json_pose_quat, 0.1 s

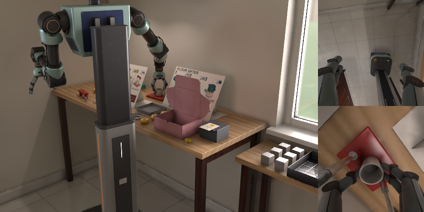R 401 -618 60, 0 1 -100, 42 91 0, 42, tips 0 -30 145, 12 30 146, -12 29 146. L 471 211 189, 0 0 -100, 0 -100 0, 126, tips 0 75 145, 12 -74 147, -12 -74 147. Base. Camera -1710 748 796, 80 -51 -32, -55 -84 -1
{"right": {"position": [0.401, -0.618, 0.060], "rotation": [0.002, -0.214, -0.977, -0.002], "gripper": 0.042, "thumb": [0.000, -0.030, 0.145], "index": [0.012, 0.030, 0.146], "middle": [-0.012, 0.029, 0.146]}, "left": {"position": [0.471, 0.211, 0.189], "rotation": [0.001, -1.000, 0.000, 0.001], "gripper": 0.126, "thumb": [0.000, 0.075, 0.145], "index": [0.012, -0.074, 0.147], "middle": [-0.012, -0.074, 0.147]}, "base": [0.000, 0.000, 0.000]}

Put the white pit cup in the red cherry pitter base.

{"right": {"position": [0.401, -0.618, 0.059], "gripper": 0.044, "thumb": [0.000, -0.032, 0.145], "index": [0.012, 0.031, 0.146], "middle": [-0.012, 0.030, 0.146]}, "left": {"position": [0.472, 0.211, 0.189]}, "base": [0.000, 0.000, 0.001]}
